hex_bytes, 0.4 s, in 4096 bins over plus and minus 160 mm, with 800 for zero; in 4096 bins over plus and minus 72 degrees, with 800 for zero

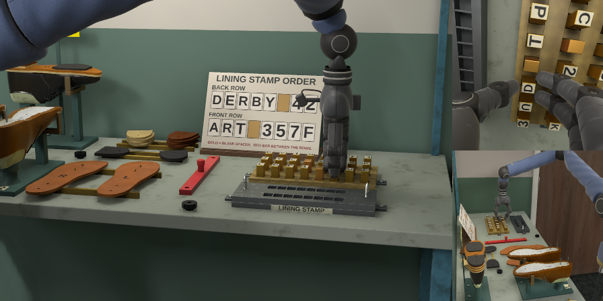R 230 441 1555, 0 100 0, 16 0 99, 22, tips 0 -23 177, 15 21 178, -15 21 178. Base. Camera 1294, 0 25 97, 100 1 0

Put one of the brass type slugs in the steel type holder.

8077FE82280180277DEE180080A801800801803800802803800800800
